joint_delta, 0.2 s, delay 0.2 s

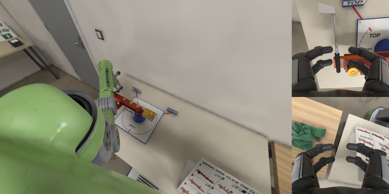R joints 74 -1 93 10 135 127 -46, 215 -648 242, 0 0 -100, -30 95 0, 28, tips 18 -22 130, 18 22 130, -18 22 130, -18 -22 130. L joints 44 16 52 31 44 -115 78, 493 559 168, 14 0 -99, -12 -99 -2, 34, tips 18 25 131, 18 -25 130, -18 -27 130, -18 28 129. Torso joints 808. Base. Camera 97 38 847, 52 31 -79, 51 -86 0

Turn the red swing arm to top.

R499500501500500501500501t500500500i500501500m500500500r500500500 L442391597572552396322506t500502499i500497500m500499501r500500501 B500500500
